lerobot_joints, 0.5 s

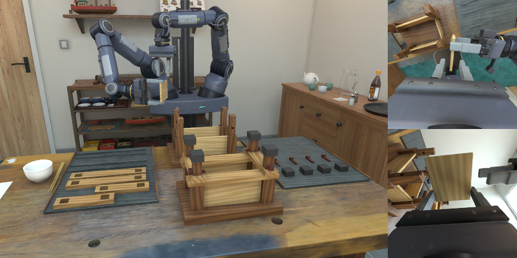R joints 49 37 20 113 62 71 119, 438 -183 299, 34 94 0, 0 0 100, 87. L joints -41 51 21 62 -27 87 43, 405 -168 378, 0 0 -100, -34 -94 0, 35. Torso joints 567. Base. Camera 1673 -254 562, -93 16 -34, 18 98 0
{"right_j1.pos": 49.4, "right_j2.pos": 36.8, "right_j3.pos": 20.3, "right_j4.pos": 112.8, "right_j5.pos": 62.4, "right_j6.pos": 70.8, "right_j7.pos": 119.1, "right_grip.pos": 79, "left_j1.pos": -40.9, "left_j2.pos": 51.3, "left_j3.pos": 21.3, "left_j4.pos": 61.8, "left_j5.pos": -27.3, "left_j6.pos": 87.3, "left_j7.pos": 42.9, "left_grip.pos": 32, "t1.pos": 566.8, "forward.pos": 0.0, "left.pos": 0.0, "turn_left.pos": 0.0}

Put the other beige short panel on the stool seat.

{"right_j1.pos": 49.4, "right_j2.pos": 36.8, "right_j3.pos": 20.3, "right_j4.pos": 112.7, "right_j5.pos": 62.3, "right_j6.pos": 70.8, "right_j7.pos": 119.1, "right_grip.pos": 70, "left_j1.pos": -39.9, "left_j2.pos": 52.2, "left_j3.pos": 20.6, "left_j4.pos": 66.9, "left_j5.pos": -27.8, "left_j6.pos": 81.5, "left_j7.pos": 44.0, "left_grip.pos": 32, "t1.pos": 566.9, "forward.pos": 0.1, "left.pos": 0.2, "turn_left.pos": 0.0}
